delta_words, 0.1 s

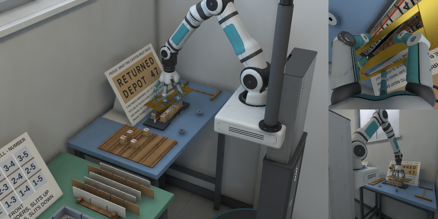R 17 1132 2018, 0 100 1, -76 -1 65, 110, tips 0 -56 146, 48 -18 146, 37 55 147, -37 55 147, -48 -18 146. Base. Camera 1220, 0 51 86, 100 1 0

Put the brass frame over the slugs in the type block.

R left 21 near 21 ccw 8 close 15t500509499i498512499m498481499r503481499l501512499 B500500500
